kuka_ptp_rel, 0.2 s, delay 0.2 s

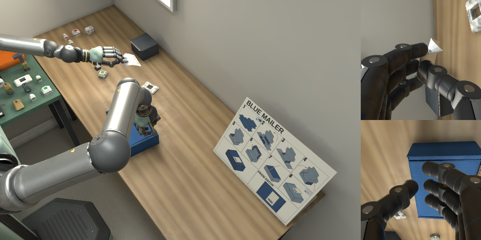R joints 124 32 -125 101 -57 19 -13, 586 -154 183, 16 15 -98, -98 14 -13, 6, tips 0 -12 145, 23 11 147, 0 11 146, -23 11 147. L joints 73 68 -90 109 -4 -19 84, 705 252 185, 87 -37 -34, -31 14 -94, 0, tips 0 6 144, 23 -1 145, 0 -8 147, -23 -2 144. Torso joints 688. Base. Camera 235 -805 1200, 37 47 -80, 79 -62 0

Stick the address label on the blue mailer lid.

R: GRIP(6.1)
L: PTP_REL {A1 -1.44, A2 -2.56, A3 0.47, A4 4.96, A5 0.61, A6 -6.88, A7 -0.76}
